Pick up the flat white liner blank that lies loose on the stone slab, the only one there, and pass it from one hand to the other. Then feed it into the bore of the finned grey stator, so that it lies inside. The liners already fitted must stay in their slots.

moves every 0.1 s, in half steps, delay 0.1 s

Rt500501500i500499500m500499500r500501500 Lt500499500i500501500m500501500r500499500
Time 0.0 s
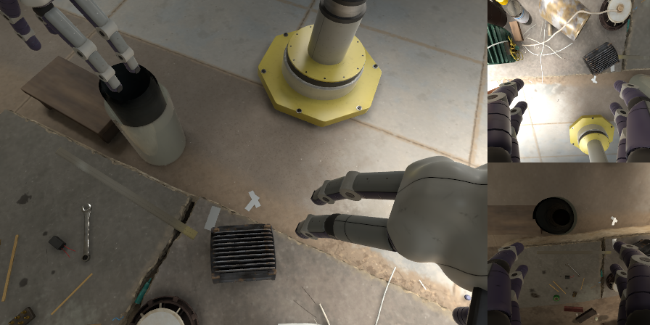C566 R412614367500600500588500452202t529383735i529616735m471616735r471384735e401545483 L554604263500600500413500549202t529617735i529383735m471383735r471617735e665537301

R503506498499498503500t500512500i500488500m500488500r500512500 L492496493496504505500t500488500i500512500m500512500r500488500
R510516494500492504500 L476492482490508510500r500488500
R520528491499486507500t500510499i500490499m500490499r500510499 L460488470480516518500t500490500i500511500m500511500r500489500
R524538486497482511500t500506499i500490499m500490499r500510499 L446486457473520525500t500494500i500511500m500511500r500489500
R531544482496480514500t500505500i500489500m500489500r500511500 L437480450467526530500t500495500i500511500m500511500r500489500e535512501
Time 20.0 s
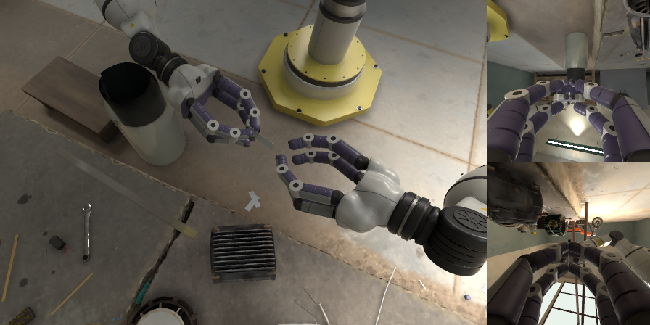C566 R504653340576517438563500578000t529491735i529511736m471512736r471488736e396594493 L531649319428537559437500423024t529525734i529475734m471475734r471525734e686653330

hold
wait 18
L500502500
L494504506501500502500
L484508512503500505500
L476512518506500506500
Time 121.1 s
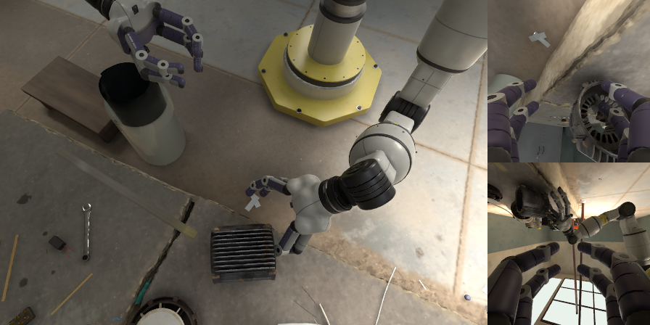C566 R465636379576517437564500577040t529467735i529533735m471533735r471467734e386575540 L518707297440579494516505401149t530588735i529413735m471413735r471587735e635692384

hold
hold
L502502499
L504504500
L505504502e500502509
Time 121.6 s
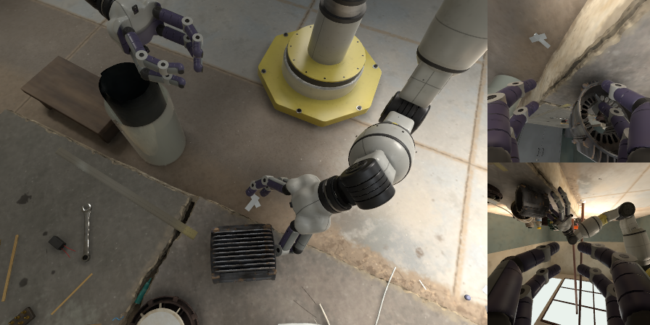C566 R465636379576517437564500577040t529467735i529533735m471533735r471467734e386575539 L518707297440580494517505402149t530588735i529413735m471413735r471588735e635692383

L506504503e500504509
L506502503
L508504502500500500500
L508504502
L508506502
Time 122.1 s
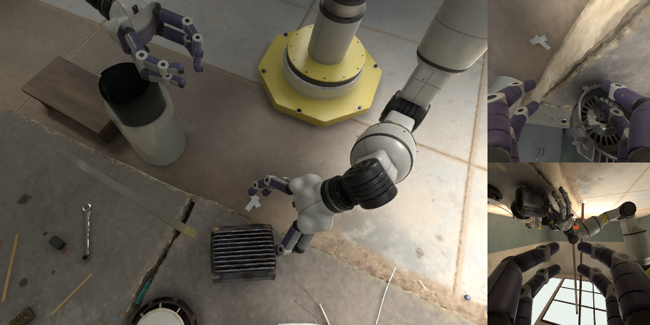C566 R465636379576517437564500577040t529467735i529533735m471533735r471467734e386575540 L520708297440580494517505402149t530588735i529413735m471413735r471588735e636693385

L506506503
L505504502
L505504502
L507504501
L508502502
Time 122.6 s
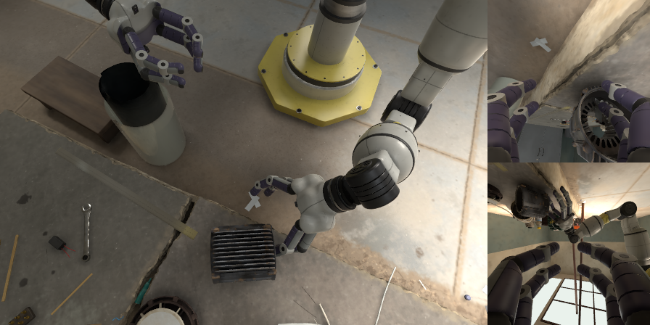C566 R465636379576517437564500577040t529467735i529533735m471533735r471467734e386575540 L521709298440580494516505401149t530588735i529413735m471413735r471588735e638693386

L505502502
L503502501
hold
hold
L498490497
L494482494
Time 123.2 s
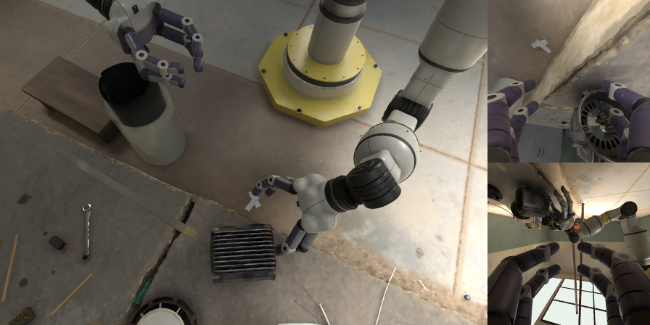C566 R465636379576517437564500577040t529467735i529533735m471533735r471467734e386575540 L522709298440580494516505401149t530588735i529413735m471413735r471588735e639693386

L483480491499500503500
L476488491e479494496
L473496492500500504500e477496499
L476496495
L485502497
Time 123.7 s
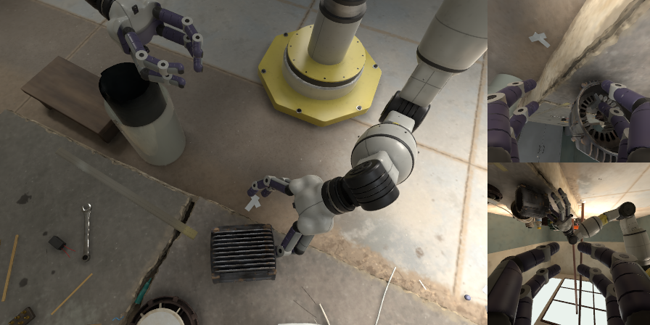C566 R465635379576517437563500577040t529467735i529533735m471533735r471467734e387575539 L518706296439579494516506401149t530588735i529413735m471413735r471588735e635692384

L490500499499500498500
L496502500500500496500
L500502500500500496500
hold
L503502501501500497500
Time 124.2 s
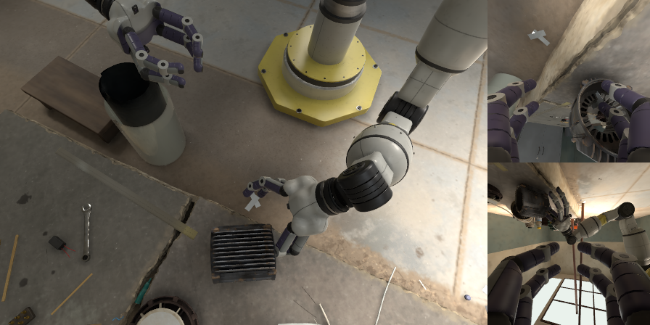C566 R465636379576517437564500577040t529467735i529533735m471533735r471467734e386575539 L516706296440580494516505401149t530588735i529413735m471413735r471588735e633691383

L505502502
L508502502
L509504504
L508504502
L508504502499500503500
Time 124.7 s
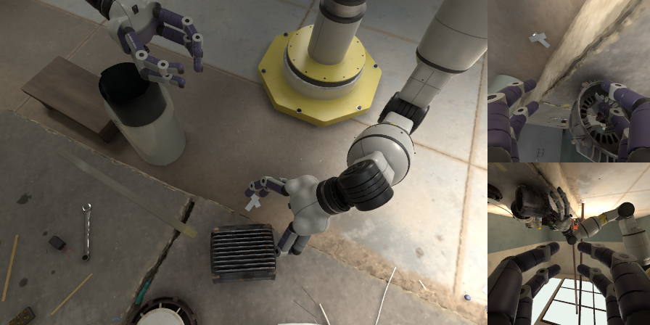C566 R465636379576517437564500577040t529467735i529533735m471533735r471467734e386575540 L517707296441581494516505401149t530588735i529413735m471413735r471588735e634692383

L508504502
L509504504
L508502502
L505502502
L504504502
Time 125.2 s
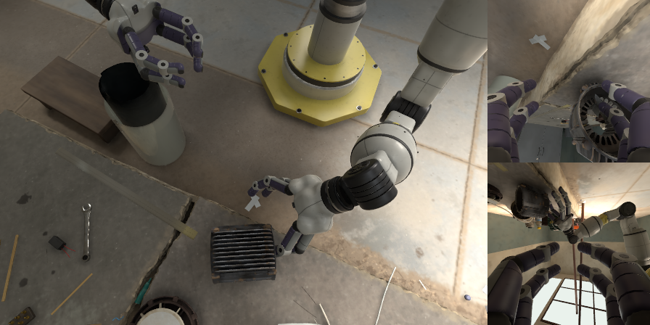C566 R465636379576517437564500577040t529467735i529533735m471533735r471467734e386575540 L520708297440580494516505401149t530588735i529413735m471413735r471588735e637692385

hold
hold
hold
L502500499
L504502500
L507502501
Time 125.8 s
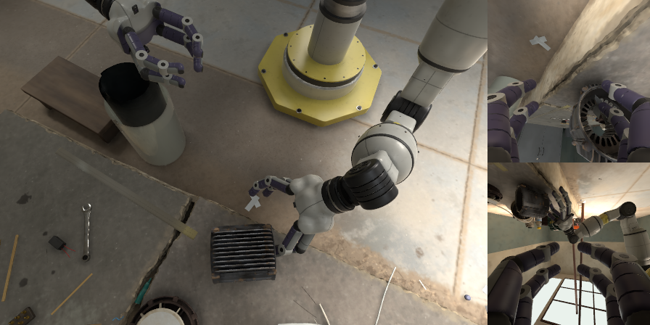C566 R465636379576517437564500577040t529467735i529533735m471533735r471467734e386575540 L520708297440580494516505401149t530588735i529413735m471413735r471588735e637693385

L506502503
L505502502e499502507
L507502501
L504502500
hold
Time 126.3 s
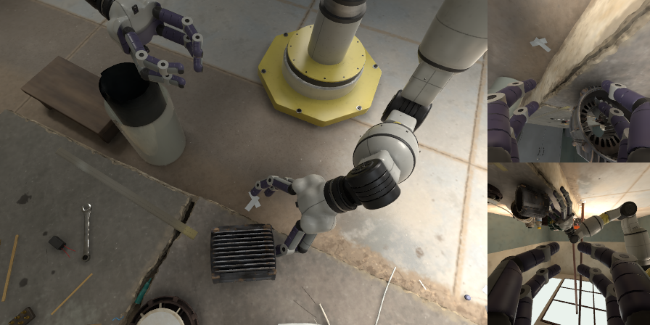C566 R465636379576517437564500577040t529467735i529533735m471533735r471467734e386575540 L522709298440580494516505401149t530588735i529413735m471413735r471588735e638693386

hold
L497492495
L494484490
L488484484
L481492483
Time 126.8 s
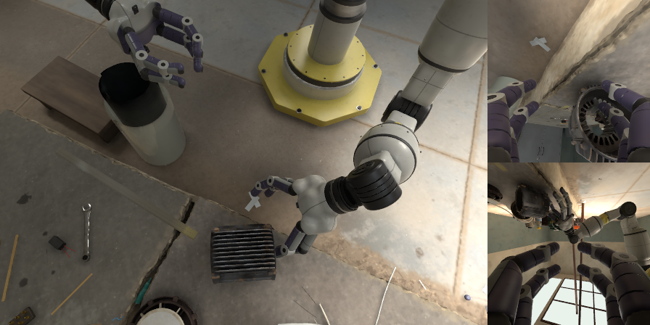C566 R465636379576517437564500577040t529467735i529533735m471533735r471467734e386575539 L521707297440580494516505401149t530588735i529413735m471413735r471588735e638693385

L479498484
L480500486501500497500e479492487
L487502494500500496500
L490502499499500494500
L498502504500500496500
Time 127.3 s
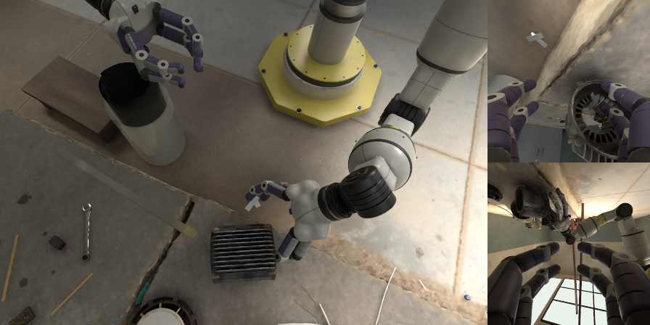C566 R465636379576517437563500577040t529467735i529533735m471533735r471467734e387575539 L517706293441581495516506401149t530588735i529413735m471413735r471588735e633690380

L500500504
L504500507
L504500507
L504500507
L503500505
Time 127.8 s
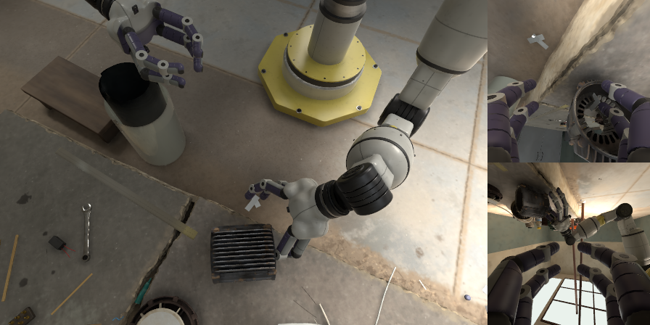C566 R465636379576517437564500577040t529467735i529533735m471533735r471467734e386575539 L517707294443582495516505401149t530588735i529413735m471413735r471588735e633690380

L504498502499500503500
L503496498
L502496496499500503500
hold
hold
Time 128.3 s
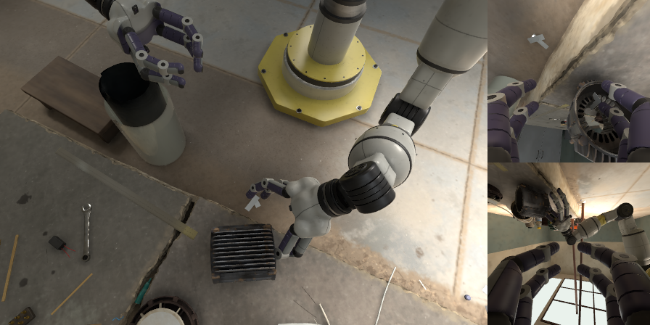C566 R465636379576517437564500577040t529467735i529533735m471533735r471467734e386575539 L518706295442581494516505401149t530588735i529413735m471413735r471588735e634691381

hold
L497500495
L497500490502500499500
L495502491501500497500
L497504495
L498504501
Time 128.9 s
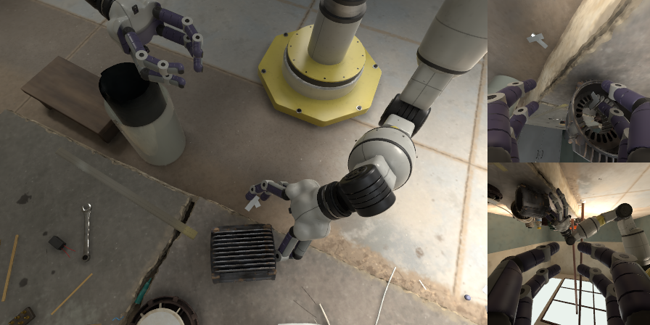C566 R465636379576517437564500577040t529467735i529533735m471533735r471467734e386575539 L518706293442581495516505401149t530588735i529413735m471413735r471588735e633690379

L503502505
L502500508
L504500507
L504500507e497502506
L506500506
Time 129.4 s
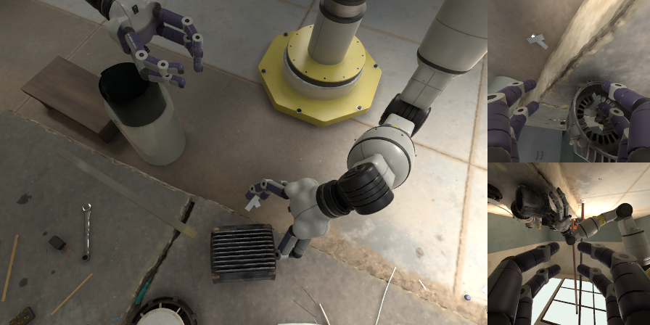C566 R465636379576517437564500577040t529467735i529533735m471533735r471467734e386575539 L518707294443582495516505401149t530588735i529413735m471413735r471588735e634691380

L504498502
L505494497499500503500
L509492495500500504500
L516494496500500504500
L513498499
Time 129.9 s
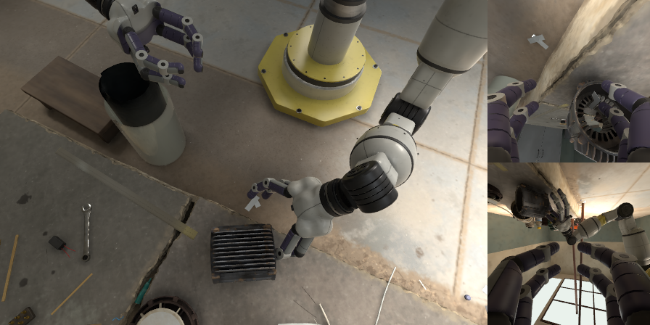C566 R465636379576517437564500577040t529467735i529533735m471533735r471467734e386575540 L519706295441581494516505401149t530588735i529413735m471413735r471588735e635691381

hold
hold
hold
L503498498t500491500i500505500m500505500r500495500
L509500500501500502500t500485500i500511500m500511500r500488500
L513500499499500503500t500488500i500511500m500511500r500488500
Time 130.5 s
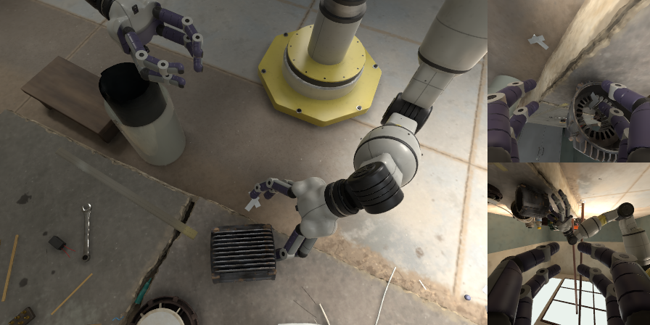C566 R465636379576517437564500577040t529467735i529533735m471533735r471467734e386575539 L521705294440580494516505401146t530585735i529414735m471413735r471587735e636691382

L516500500499500503500t500495500i500511500m500511500r500488500
L516498500499500503500t500499500i500511500m500512500r500488500
L519500501499500503500t500497500i500511500m500512500r500488500
L522502502499500503500t500494500i500512500m500512500r500488500e512506516
L522500502500500504500t500491500i500512500m500512500r500488500e511506515
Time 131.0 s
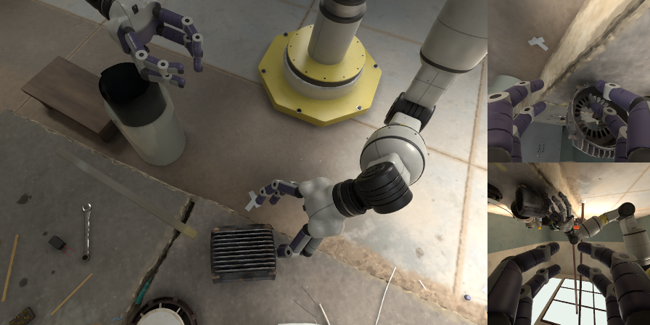C566 R465636379576517437564500577040t529467735i529533735m471533735r471467734e387575540 L525705294438579494516505401115t530573735i529432735m471433735r471567735e640692384

L521498500t500489500i500512500m500512500r500488500
L521500500501500502500t500488500i500512500m500512500r500488500
L520502498499500503500t500488500i500512500m500512500r500488500
L519502494499500503500t500488500i500513500m500512500r500488500
L517502490500500504500t500488500i500513500m500513500r500488500
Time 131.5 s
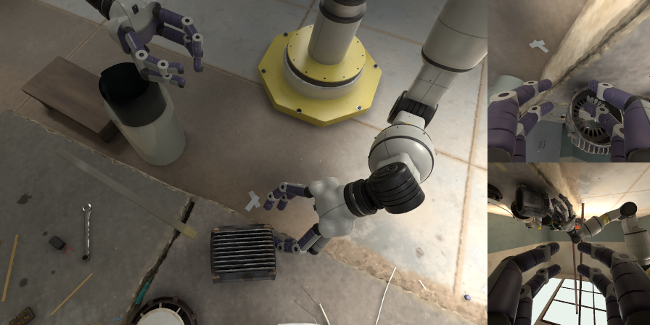C566 R465636379576517437564500577040t529467735i529533735m471533735r471467734e386575540 L530705294436577493516505401079t530555735i529451735m471451735r471548735e644694386

L516500488t500487500i500513500m500513500r500488500
L513504486501502502500t500487500i500513500m500513500r500488500
L511504482501502502500t500487500i500513500m500513500r500487500e502498492
L510504481501502502500t500487500i500513500m500513500r500487500e500498491
L508504482t500487500i500512500m500512500r500488500
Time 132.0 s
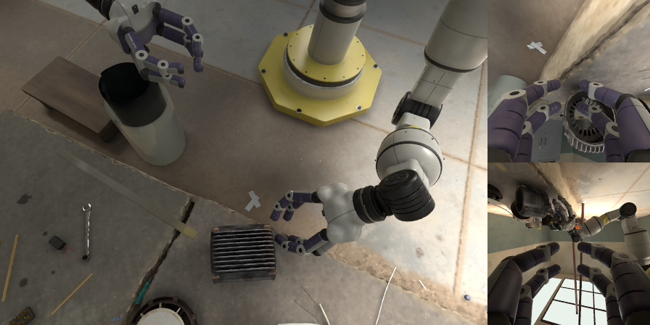C566 R465636379576517437564500577040t529467735i529533735m471533735r471467734e386575540 L534705291434575494515506401037t530534735i529471735m471471735r471529735e647694385

L504504479498502501500t500487500i500507500m500506500r500494500
L501504481t500494499i500504499m500504499r500496499
L503506480500502500500i500503499m500503499r500497499
L504504482501502502500t500498500i500501500m500501500r500498500
L504506479501502502500
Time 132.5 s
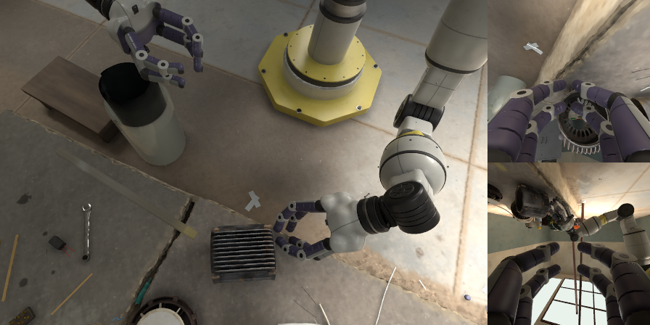C566 R465636379576517437564500577040t529467735i529533735m471533735r471467734e386575540 L535706286433574496513506401010t530519734i529483735m471483734r471517734e647693382

L503504480500502500500
L502504478500502500500
L503504480498502501500
L504506479499502503500
L504506482e495496491
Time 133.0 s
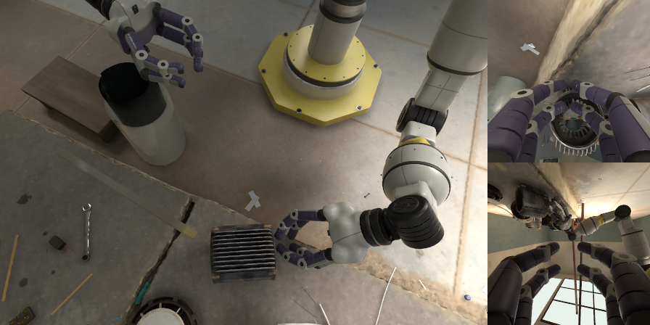C566 R465636379576517437564500577040t529467735i529533735m471533735r471467734e386575540 L536708281432574498510507401008t530517735i529483735m471483735r471517735e648691377

L504504482500502500500e492496491
L501504486e496494489
L501502486500500500500e499496489
L500500488
L501502490500500500500
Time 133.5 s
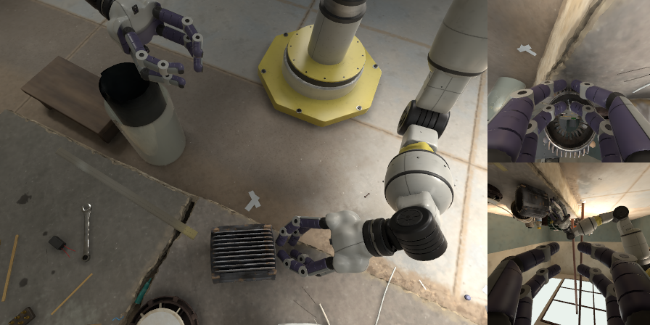C566 R465636379576517437564500577040t529467735i529533735m471533735r471467734e386575540 L536709277432573499508507401008t530517735i529483735m471483735r471516735e647689374

L502502495
L499502498
L497502499
L493502499
L491500500
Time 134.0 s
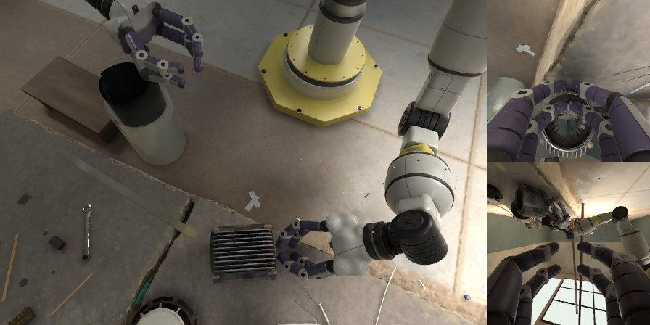C566 R465636379576517437564500577040t529467735i529533735m471533735r471467734e386575540 L536709275432573500508507401008t530517735i529483735m471483735r471516735e647689373

L489502501
L490502499502500499500
L490502499
L488502500
L488502500
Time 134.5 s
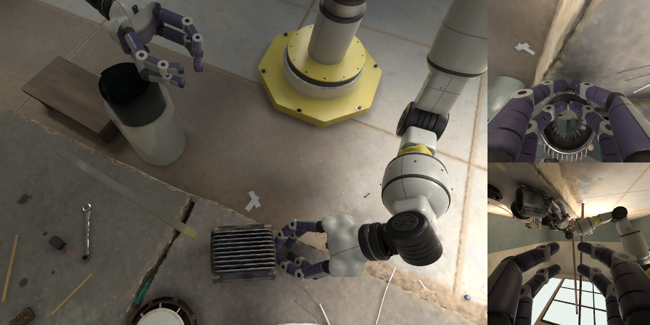C566 R465636379576517437564500577040t529467735i529533735m471533735r471467734e386575540 L534710275432573500508508401008t530517735i529483735m471483735r471516735e645689372

L488502500502500499500
L490500499
L488502500
L488504500
L488504500502500499500
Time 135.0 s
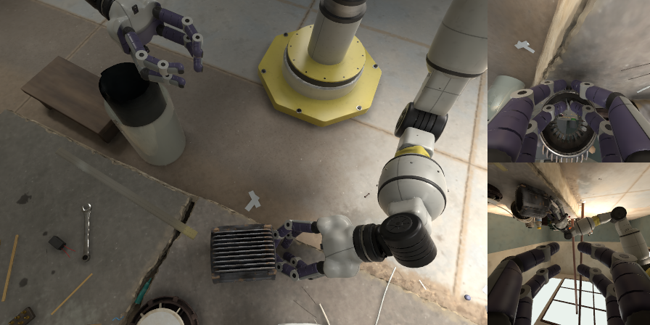C566 R465636379576517437564500577040t529467735i529533735m471533735r471467734e386575540 L531710275432574501508509401008t530517735i529483735m471483735r471516735e643688371

L490502499
L488502500
L489500501
L491500500500500500500
L495500498
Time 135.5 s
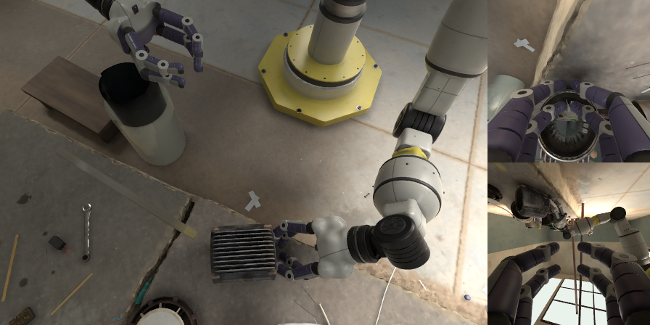C566 R465636379576517437564500577040t529467735i529533735m471533735r471467734e386575540 L528711275433574502508510401008t530517735i529483735m471483735r471516735e641687370

L495502498
hold
L497500499
L498500501e492500502
L498500501502500499500
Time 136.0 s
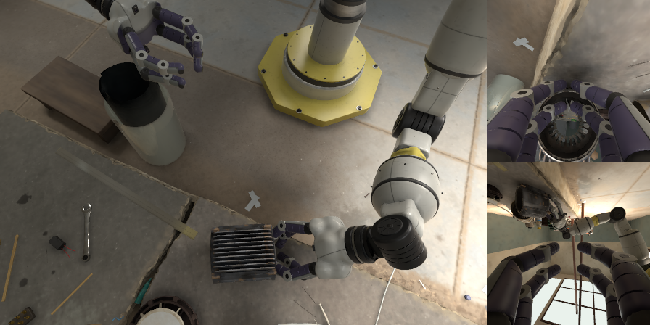C566 R465636379576517437564500577040t529467735i529533735m471533735r471467734e386575540 L527711275433574502508510401008t530517735i529483735m471483735r471516735e640687369

hold
hold
L495502498494500501500
L487504498489500501500
L484504500490500503500
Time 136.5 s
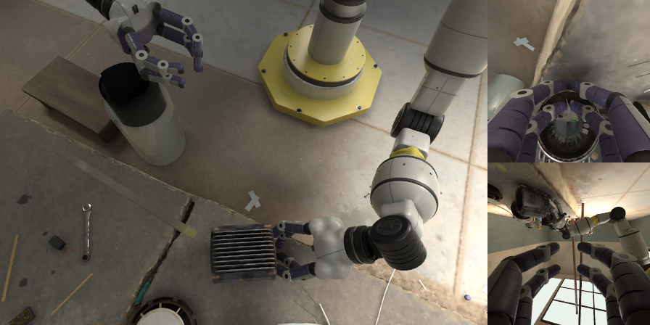C566 R465636379576517437564500577040t529467735i529533735m471533735r471467734e386575540 L527711275433574502508510401008t530517735i529483735m471483735r471516735e639687370

L486502499
L490500499
L492500498498500501500t500495500i500506500m500506500r500495500
hold
L498502501501500502500t500495500i500506500m500506500r500494500
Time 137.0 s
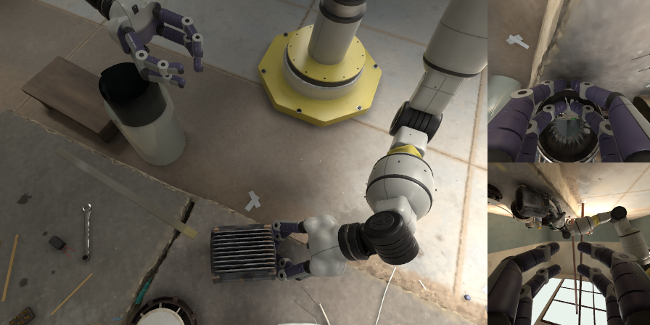C566 R465636379576517437564500577040t529467735i529533735m471533735r471467734e386575540 L523712274432573498508505400005t530515735i529484735m471484735r471515735e639688371

L498500501505500502500t500495500i500506500m500506500r500494500
L498500501507500501500t500494499i500507499m500507499r500494499
L498500501506500499500t500494500m500507499r500493499
L499502503504500500500t500495498i500508497m500508497r500492497
Lt500491496i500514494m500513494r500486494
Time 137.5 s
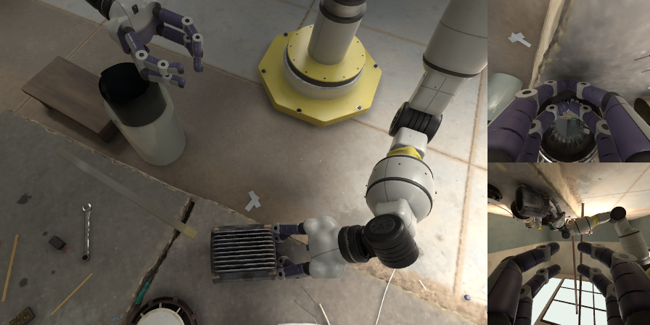C566 R465636379576517437564500577040t529467735i529533735m471533735r471467734e386575540 L523712275431573501508508401000t530510736i529489736m471489736r471512736e638687370

L498502501502500499500t500487494i500520492m500519492r500481492
Li500520492m500519492r500481492
Lm500519492
hold
hold
L501498502503500501500
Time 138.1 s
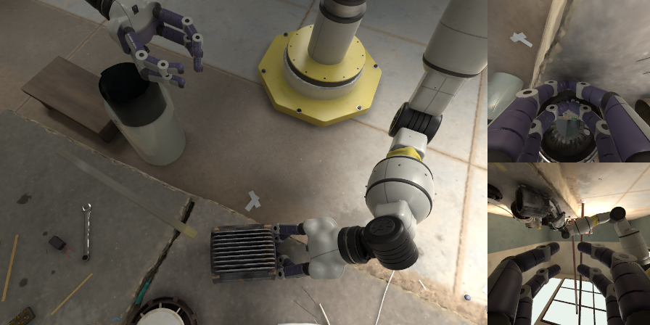C566 R465636379576517437564500577040t529467735i529533735m471533735r471467734e386575540 L522712275432573502508510401000t530509736i529490736m471489736r471511736e638687370

L501496502505500502500
L501494502
L502490499501500502500
L503486498499500503500e498500504
L505484497500500504500e496500505
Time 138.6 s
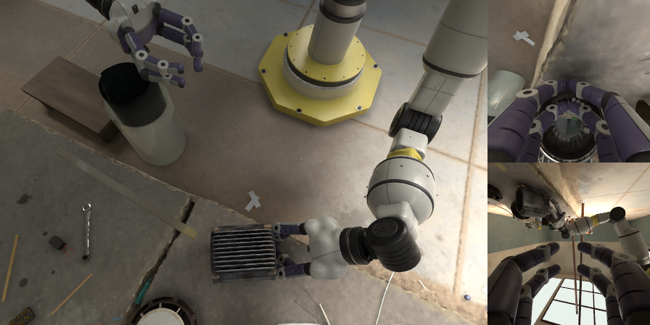C566 R465636379576517437564500577040t529467735i529533735m471533735r471467734e386575540 L523711275431572504508512401000t530509736i529490737m471489736r471511736e637687369

L503484498
L502492499501500502500
L500492500499500503500
L502494499
L502498499498500501500
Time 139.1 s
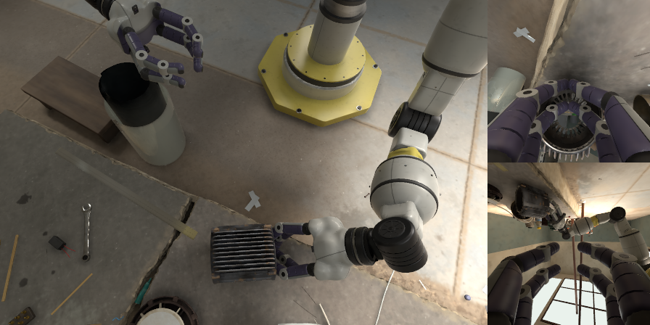C566 R465636379576517437564500577040t529467735i529533735m471533735r471467734e387575540 L523707275429570504507513401000t530509736i529490737m471489736r471511736e637687370

hold
hold
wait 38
L500500500497500499500
L500498500490500499500
L501498497480502497500
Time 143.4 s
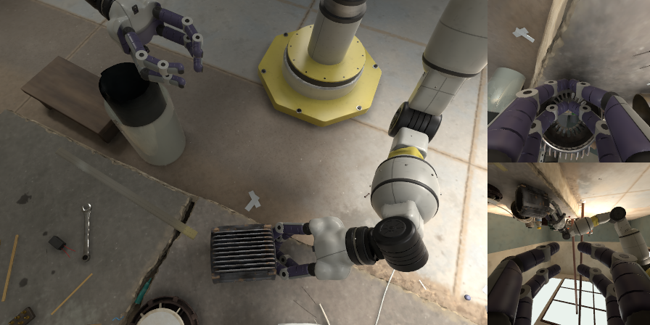C566 R465636379576517437564500577040t529467735i529533735m471533735r471467734e386575539 L524707275429570503507511401000t530509736i529490737m471489736r471510736e638687370

L501500497476504495500
L501500497476504495500
L501502497485502497500
L502504499494502497500
hold
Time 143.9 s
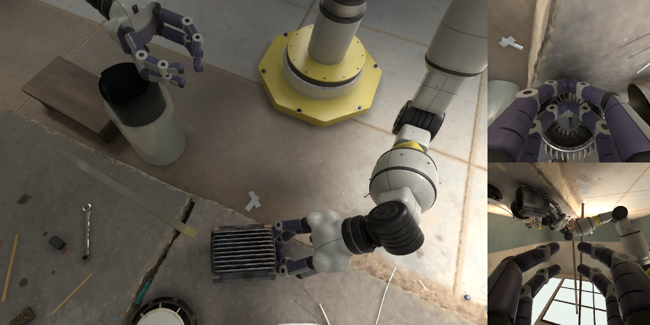C566 R465636379576517437564500577040t529467735i529533735m471533735r471467734e387575540 L524707274431572492505494400000t530509736i529490737m471489736r471510736e642689373

L500500500
hold
hold
hold
Lt500489495i500517492m500517493r500483493
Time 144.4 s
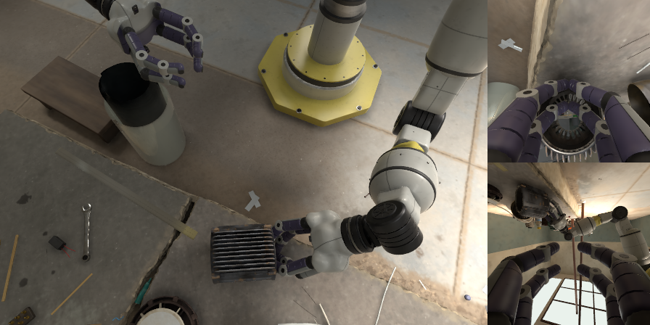C566 R465636379576517437564500577040t529467735i529533735m471533735r471467734e386575539 L524708274432573492504493400000t530509736i529490737m471489736r471510736e642688372

Li500518492
Lt500488495i500519492m500519492r500482492
hold
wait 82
Lt500492496i500513494m500513494r500488494
Lt500500498i500502497m500503497r500498497
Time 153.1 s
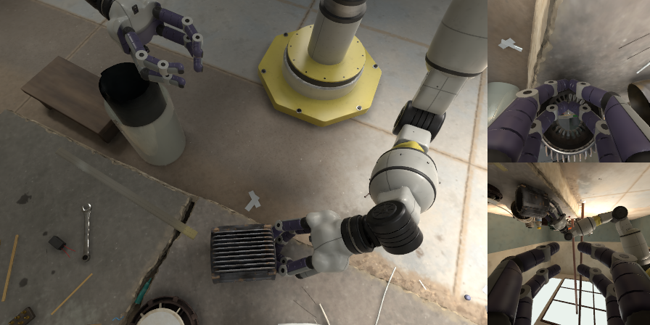C566 R465636379576517437564500577040t529467735i529533735m471533735r471467734e387575540 L524708274432573492504493400000t530510736i529490737m471489736r471510736e642688372

Lt500506499i500495498m500496498r500505498
Li500495499m500494499r500505499
Lt500504500r500505500
Li500498500m500497500r500502500
hold
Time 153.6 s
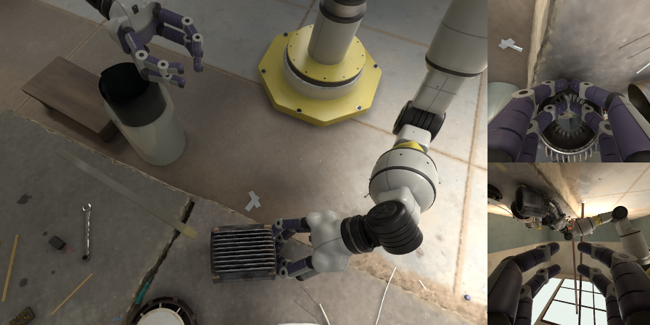C566 R465636379576517437564500577040t529467735i529533735m471533735r471467734e387575540 L524708274432573492504493400005t530516735i529485735m471484735r471516734e642688372

hold
hold
L509502500501498502500t500502500i500498500m500499500r500501500
L516504500503496501500
L519510501506494499500t500501500e500506509
L513514502509496500500r500501500e494502506
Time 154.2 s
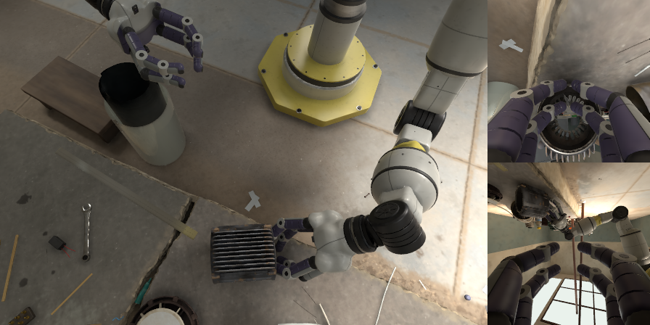C566 R465636379576517437564500577040t529467735i529533735m471533735r471467734e386575540 L526708274432573492506494400009t530518735i529483735m471483735r471517734e643689373

L508518502509498500500
L503516501506498499500
L493512499
L486506499
L483500498
